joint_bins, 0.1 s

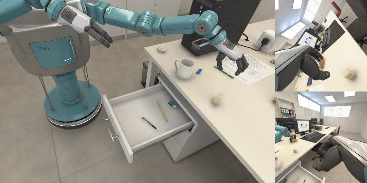R joints 127 8 -74 94 -115 64 -83, 552 167 1077, 4 67 -74, 97 15 18, 47, tips 15 16 124, 21 78 125, 4 78 126. L joints 103 43 -30 36 24 -63 -2, 735 634 939, 13 33 -93, -90 -37 -25, 49, tips 15 -15 124, 21 -78 126, 4 -79 125. Torso joints 111. Camera 1043 30 1367, -59 34 -73, 44 90 6

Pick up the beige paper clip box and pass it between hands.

128 128 128 128 128 128 128 126 128 128 128 128 128 128 128 128 128 128 128 128 127 128 128 128 131 128 128 128 128 128 128 128 128 128 128
